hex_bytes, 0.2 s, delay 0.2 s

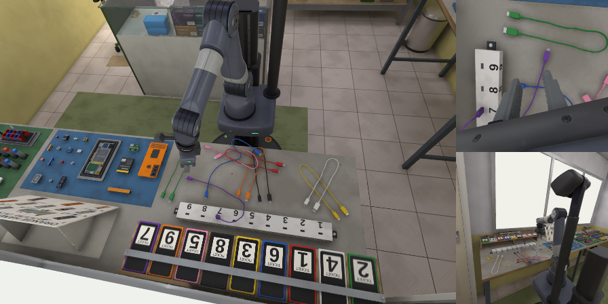R -211 744 429, -23 97 -5, -21 1 98, 31. Base. Camera 908, -7 84 54, 100 8 0

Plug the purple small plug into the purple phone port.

7BF8408C574987CA7CB86800800800
